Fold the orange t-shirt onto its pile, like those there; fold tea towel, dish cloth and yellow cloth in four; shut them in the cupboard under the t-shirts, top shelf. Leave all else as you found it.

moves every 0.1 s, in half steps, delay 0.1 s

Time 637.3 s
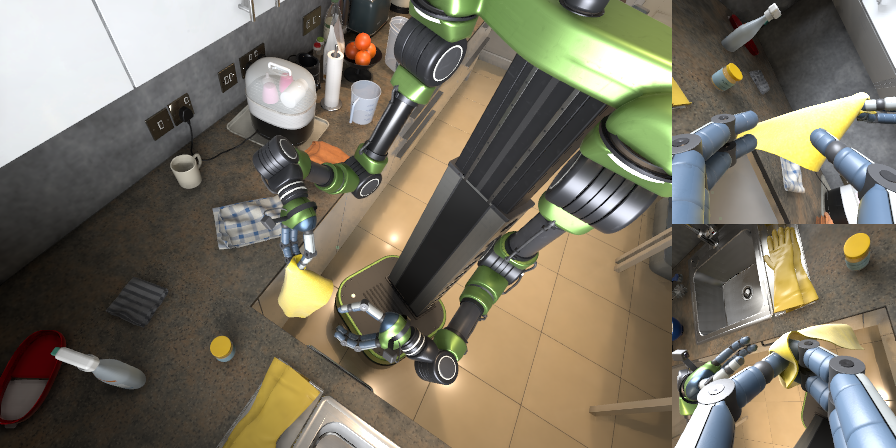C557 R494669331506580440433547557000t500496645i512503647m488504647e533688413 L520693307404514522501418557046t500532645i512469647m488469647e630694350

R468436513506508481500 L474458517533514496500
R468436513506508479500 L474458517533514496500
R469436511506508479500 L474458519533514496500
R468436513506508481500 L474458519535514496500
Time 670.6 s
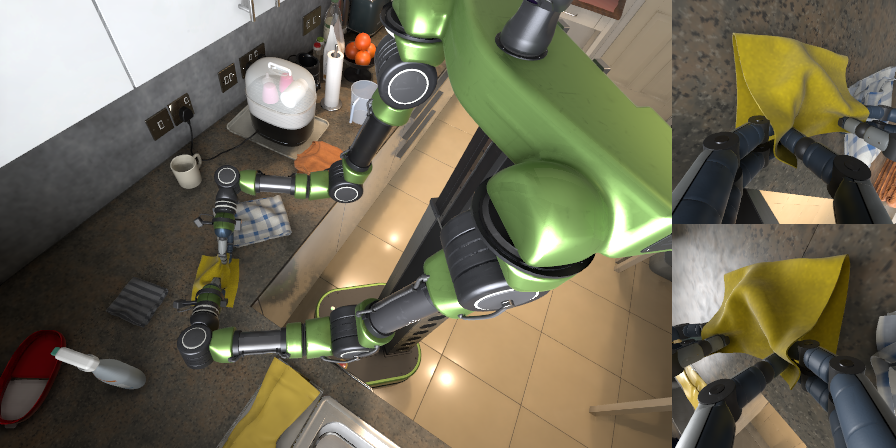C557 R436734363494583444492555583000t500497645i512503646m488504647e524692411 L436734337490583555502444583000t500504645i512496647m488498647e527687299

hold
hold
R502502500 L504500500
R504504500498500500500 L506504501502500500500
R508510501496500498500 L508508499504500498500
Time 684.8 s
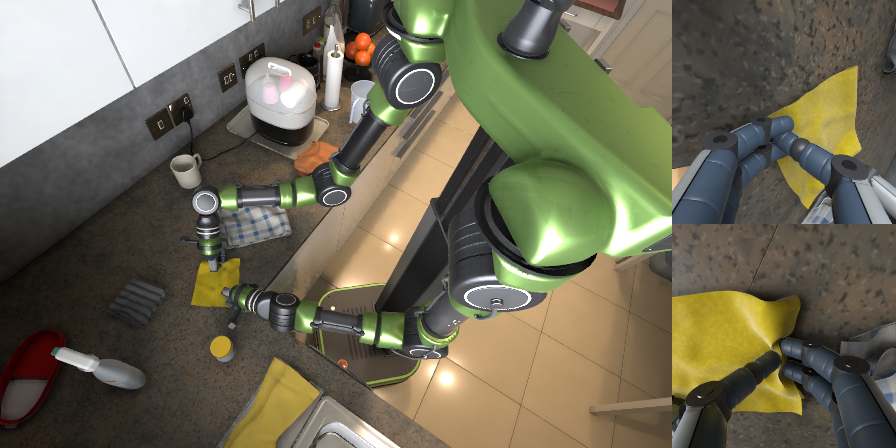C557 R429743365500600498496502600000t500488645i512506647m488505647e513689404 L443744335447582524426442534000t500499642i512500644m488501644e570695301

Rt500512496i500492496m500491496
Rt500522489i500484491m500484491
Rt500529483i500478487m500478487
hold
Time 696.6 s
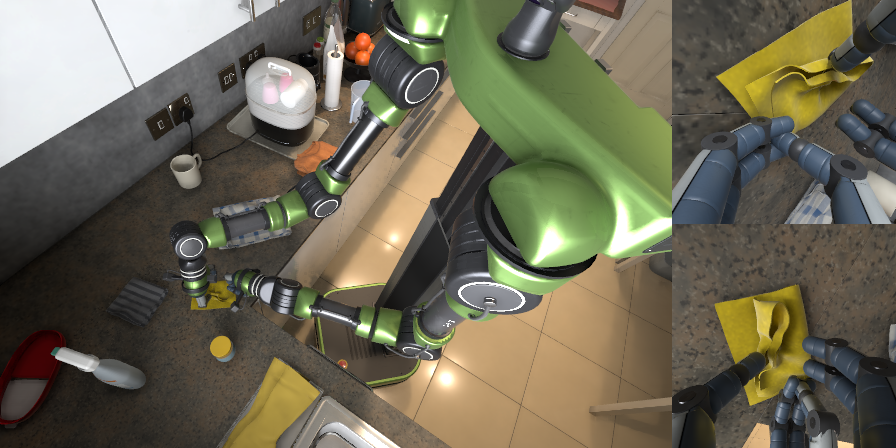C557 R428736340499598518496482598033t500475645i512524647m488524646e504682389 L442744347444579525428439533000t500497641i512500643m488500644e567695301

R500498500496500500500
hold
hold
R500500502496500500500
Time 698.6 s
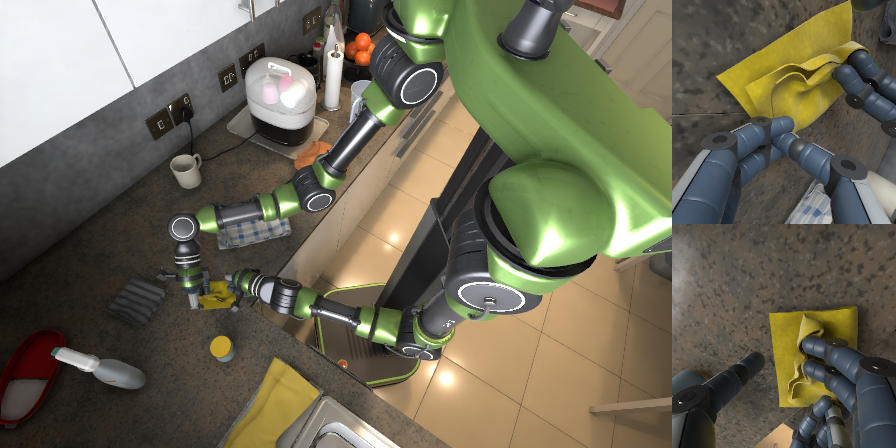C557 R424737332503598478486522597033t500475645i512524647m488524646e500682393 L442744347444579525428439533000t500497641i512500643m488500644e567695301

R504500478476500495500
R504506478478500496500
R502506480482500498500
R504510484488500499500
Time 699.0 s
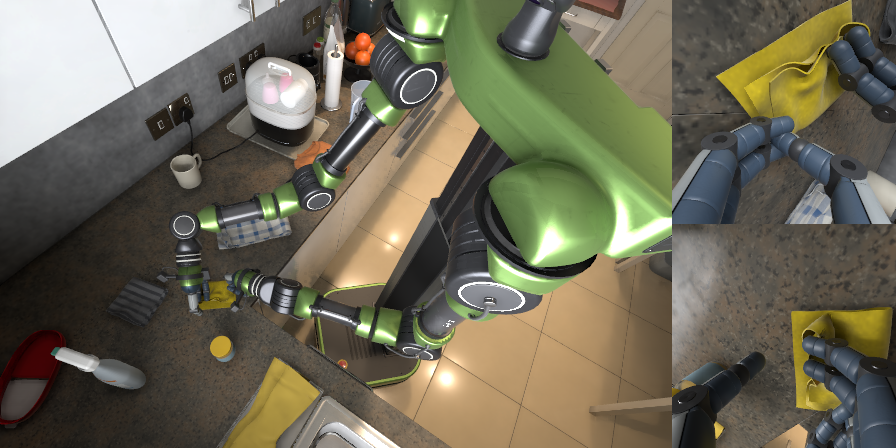C557 R425737328505593464487536592033t500475645i512524647m488524646e500682394 L442744347444579525428439533000t500497641i512500643m488500644e567695301

R505510489
hold
hold
hold
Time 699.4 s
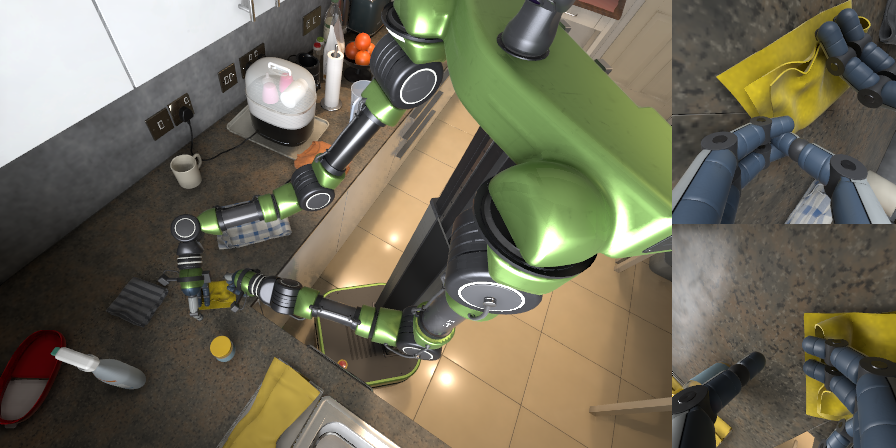C557 R425739325506591460487541590033t500475645i512524647m488524646e500681394 L442744347444579525428439533000t500497641i512500643m488500644e567695301

hold
R500502500
R500506500
R500508500
R502508500
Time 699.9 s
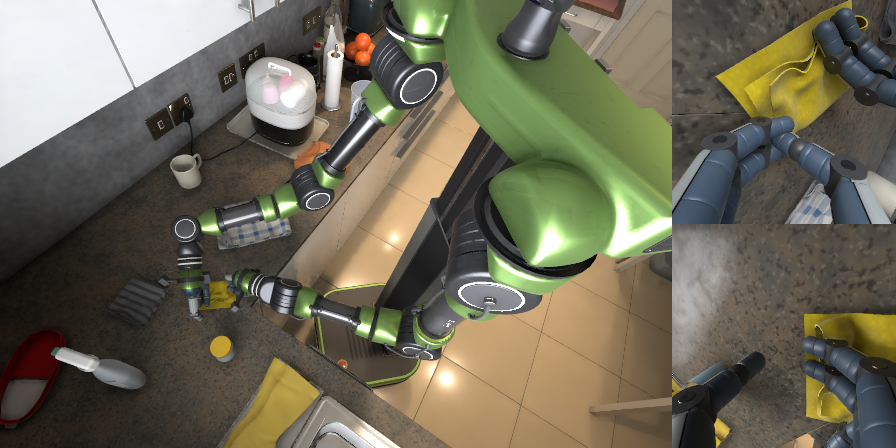C557 R425739325506591460487541590033t500475645i512524647m488524646e500681394 L442744347444579525428439533000t500497641i512500643m488500644e567695301

R502506500
R502508502
R502508502
R500508502
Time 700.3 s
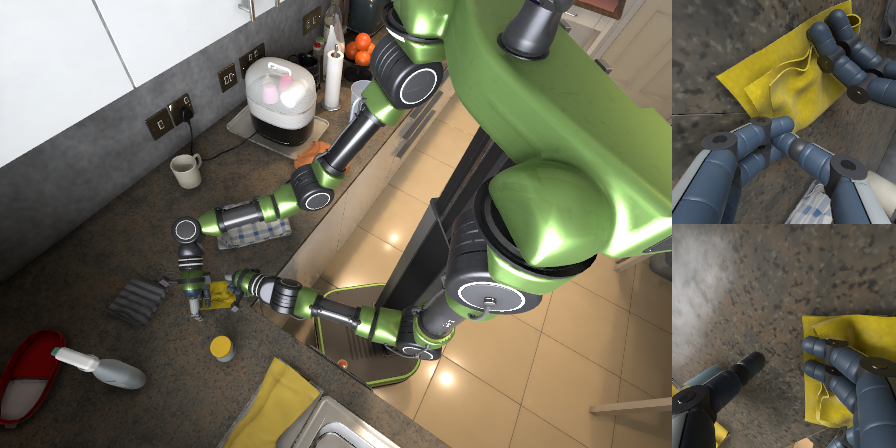C557 R425741325506591460487541590032t500475645i512524646m488524646e499681394 L442744347444579525428439533000t500497641i512500643m488500644e567695301

hold
Rm500501501
hold
Ri500502501
hold
R502502498i500503501m500503501
R502498498
R502490500
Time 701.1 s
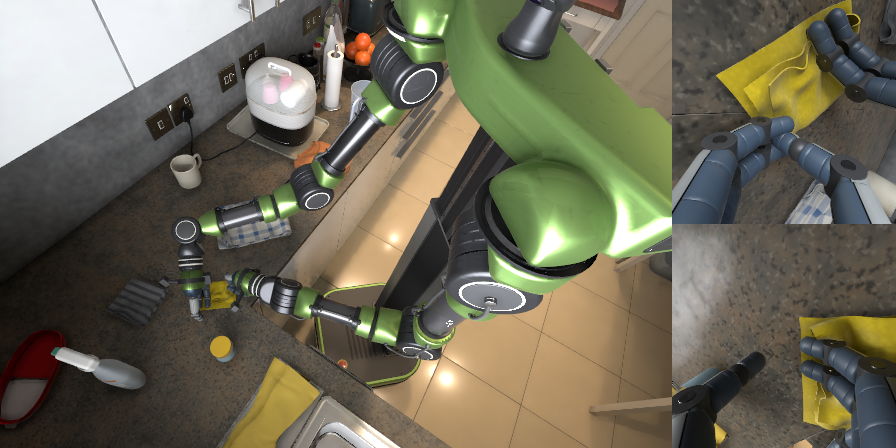C557 R425741326506591460487541590031t500475645i512522646m488522646e499681394 L442744347444579525428439533000t500497641i512500643m488500644e567695301

R500480502i500503501m500503501
R500470504498500500500
R497468512496500500500i500499500m500499500
R494474519494498499500
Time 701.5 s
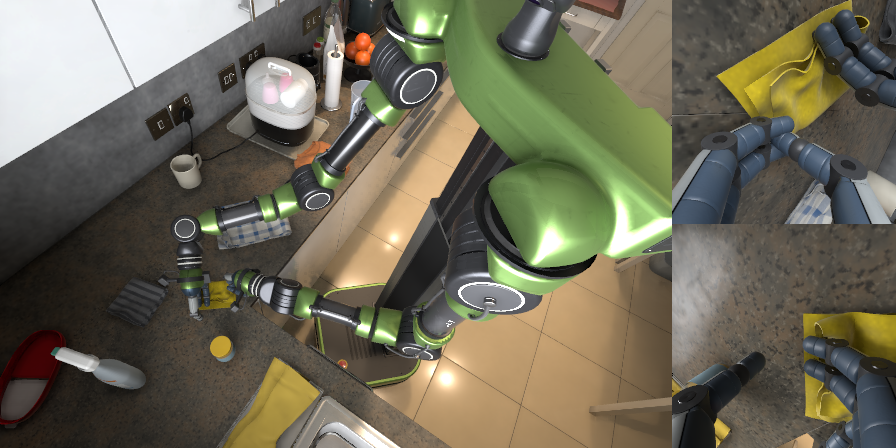C557 R425738326506591460487541590034t500475645i512525647m488525647e500681394 L442744347444579525428439533000t500497641i512500643m488500644e567695301

R491482529490498499500
R490486535488498499500
R492492539490498499500
R492498539492498499500
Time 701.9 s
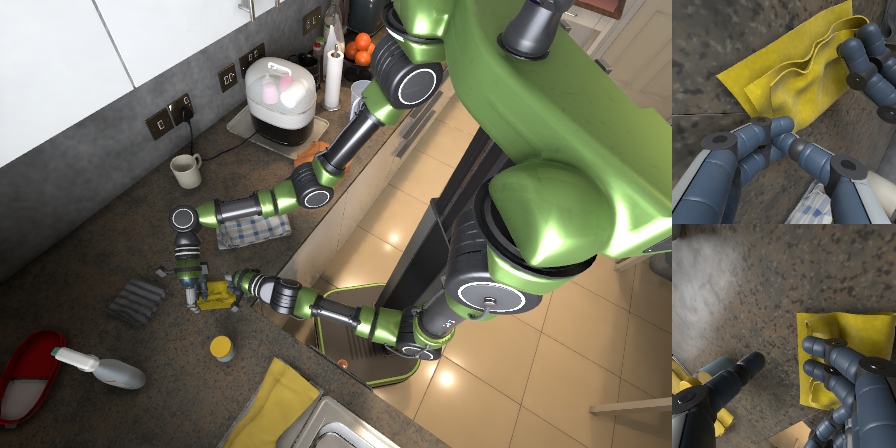C557 R424734330507589455487546588032t500475645i512524647m488524647e499682397 L442744347444579525428439533000t500497641i512500643m488500644e567695301

R494504538
R496510536
R499516530
R500524522
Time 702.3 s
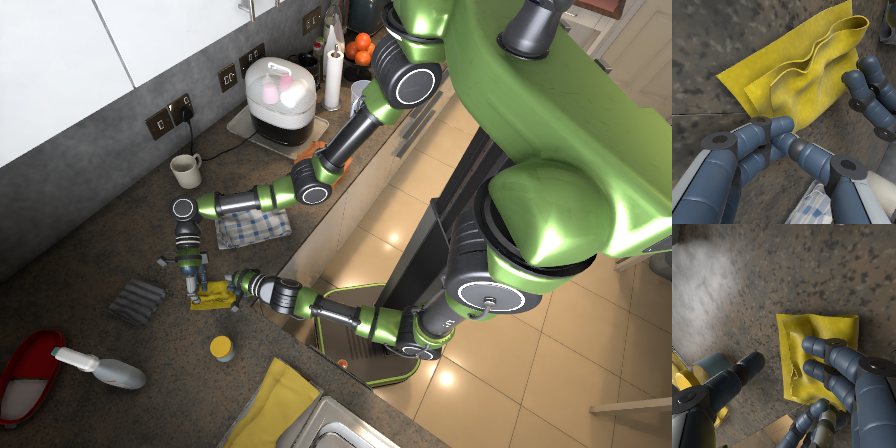C557 R422735337508587452486549586032t500475645i512524647m488524647e499682399 L442744347444579525428439533000t500497641i512500643m488500644e567695301

R499524512
R499520506
hold
hold
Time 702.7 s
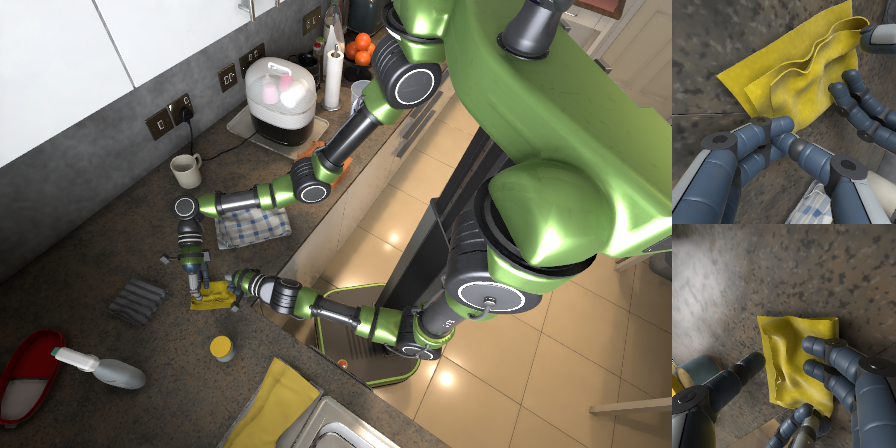C557 R422739339508587452486549586032t500475645i512524647m488524647e498681400 L442744347444579525428439533000t500497641i512500643m488500644e567695301

hold
R502502500
R502506500
R502510500
R500512500
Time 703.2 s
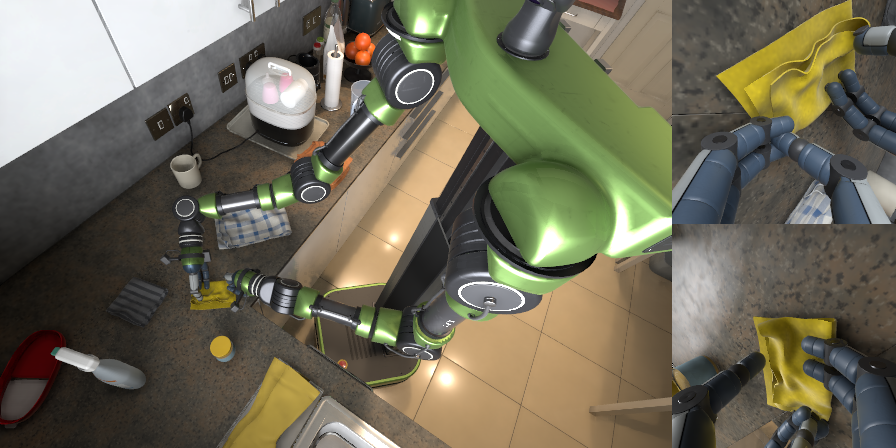C557 R422740340508587452486549586032t500475645i512524647m488524647e498681400 L442744347444579525428439533000t500497641i512500643m488500644e567695301

R502512500i500502500
hold
R502508500m500503500
Ri500504501
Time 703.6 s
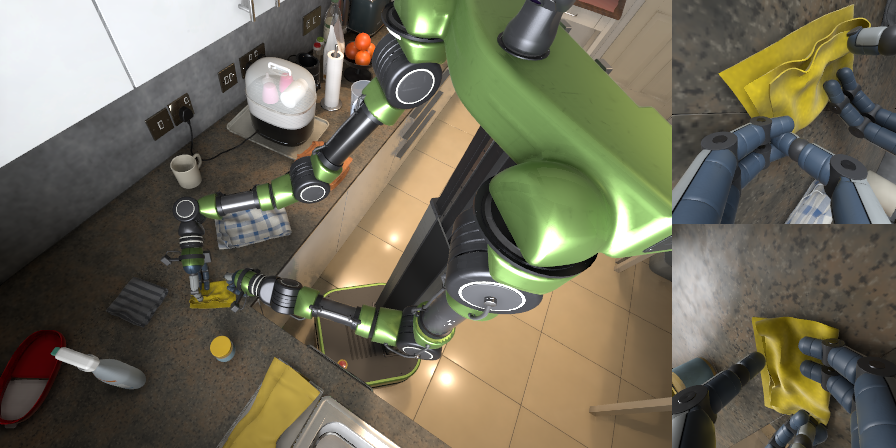C557 R422741340507588452486548586029t500475645i512521646m488521646e497681400 L442744347444579525428439533000t500497641i512500643m488500644e567695301

R502508500i500505501m500505501
Ri500506502
R502508500m500506502
R502510500i500507502m500507502
hold
Ri500508502m500508502
Ri500509503
Rm500509503
Ri500510503m500510503 L502510502
hold
Ri500511503m500510503
Rm500511503
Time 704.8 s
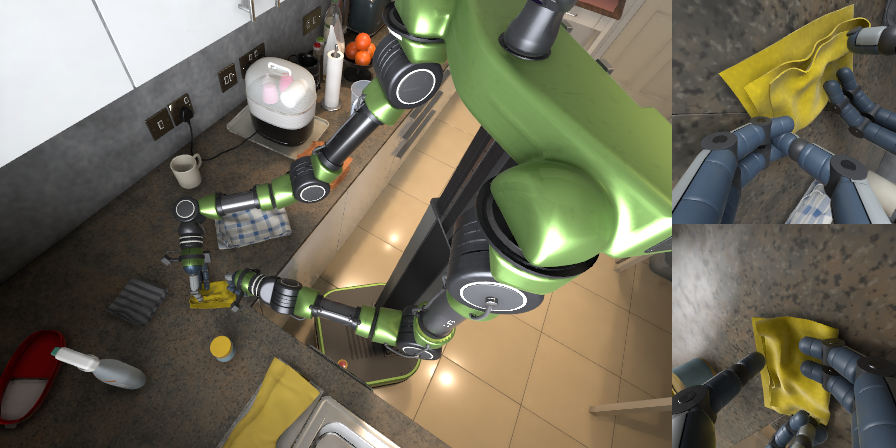C557 R422741340507588452486548586030t500475645i512522646m488522646e497681400 L442744347444579525428439533000t500497641i512500643m488500644e567695302

Ri500511503
R502506500i500512503m500511503
R502500498m500512503
R502488498i500512502
R500476496
R499470488498500498500
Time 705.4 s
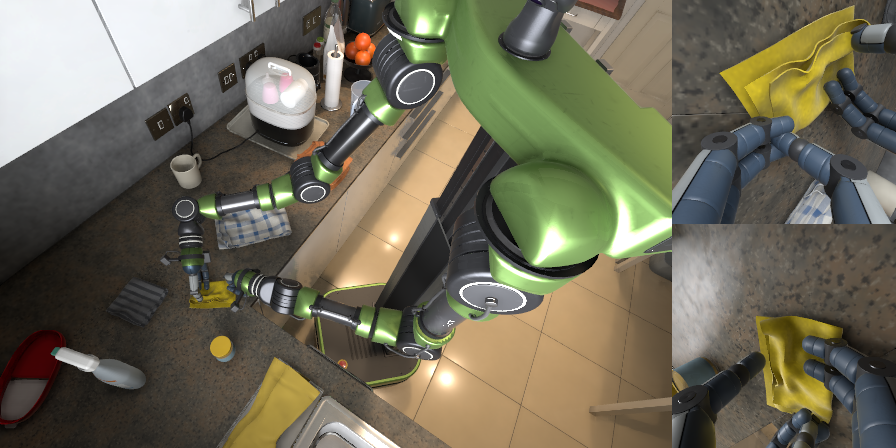C557 R422740339507588452486548586035t500475645i512526648m488526648e497681400 L442744347444579525428439533000t500497641i512500643m488500644e567695302

R496468477i500501500m500502500
R497476470i500493498m500494498
R498486464i500491498m500492498 L504508500
R498496460m500493498
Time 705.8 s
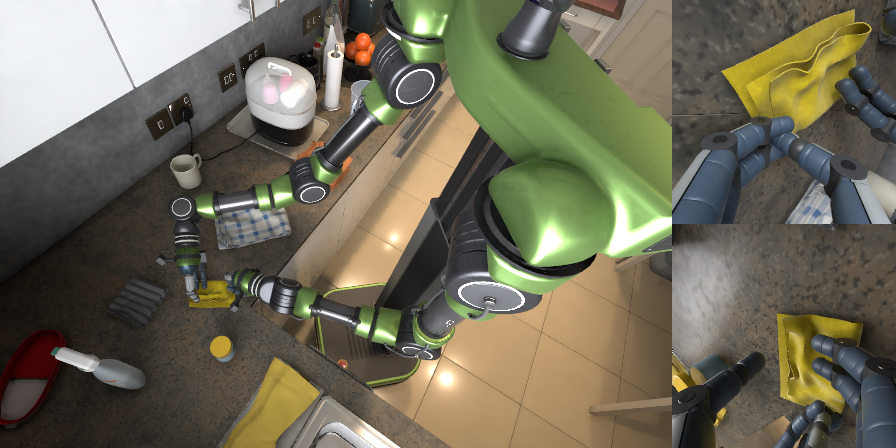C557 R421735336508587452486549586040t500475645i512531648m488532648e497681399 L442744347444579525428439533000t500497641i512500643m488500644e567695302

R499504458m500496499
R500514462 L504508502
R503522468i500499500
R503524476m500499500
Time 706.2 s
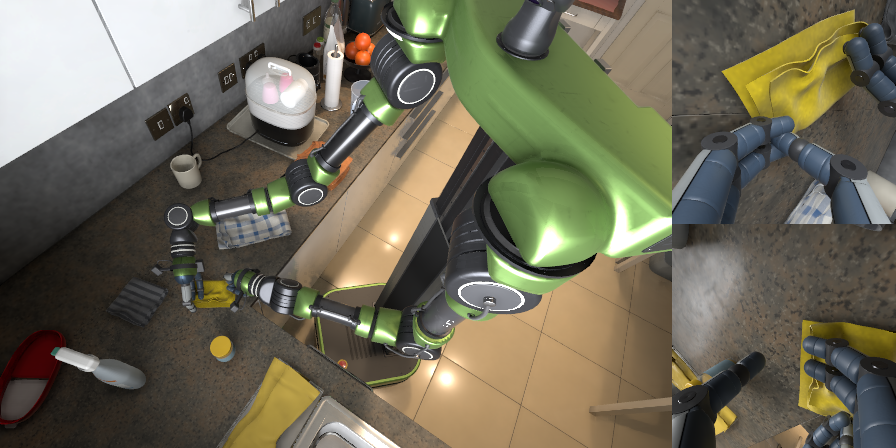C557 R421735329509587452486549586033t500475645i512525647m488525647e495679396 L442744347444579525428439533000t500497641i512500643m488500644e567695301

R502522484
R501514494
R502506498
hold
